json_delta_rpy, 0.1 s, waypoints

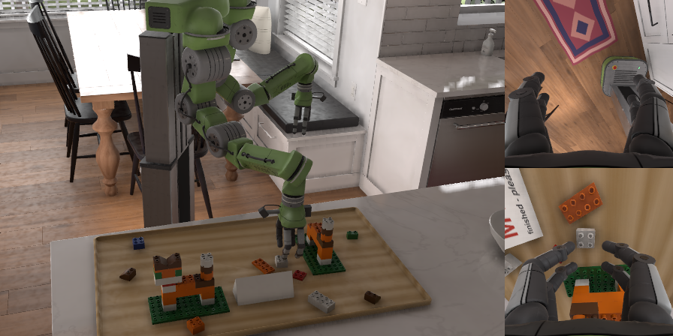R 392 -464 57, 0 0 -100, -38 93 0, 39, tips 19 -27 147, 18 28 146, -18 28 146, -18 -27 147. L 317 397 72, 0 0 -100, 0 -100 0, 126, tips 18 74 147, 18 -74 147, -18 -74 147, -18 74 147. Base. Camera 530 -1779 982, -17 87 -46, 98 20 3

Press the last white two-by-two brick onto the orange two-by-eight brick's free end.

{"right": {"position": {"x": -1.8, "y": -4.8, "z": -19.1}, "rotation": {"roll": -0.1, "pitch": 0.0, "yaw": -0.8}, "grip": 0.32, "index": {"index_x": 0.0, "index_y": 0.1, "index_z": 0.8}, "middle": {"middle_x": 0.0, "middle_y": 0.2, "middle_z": 0.0}, "ring": {"ring_x": 0.0, "ring_y": 1.0, "ring_z": -0.3}}, "left": {"position": {"x": -0.9, "y": 0.7, "z": 0.0}, "rotation": {"roll": -0.1, "pitch": 0.0, "yaw": 0.0}}, "base": {"forward": 0.4, "left": 0.2, "turn_left": 0.0}}
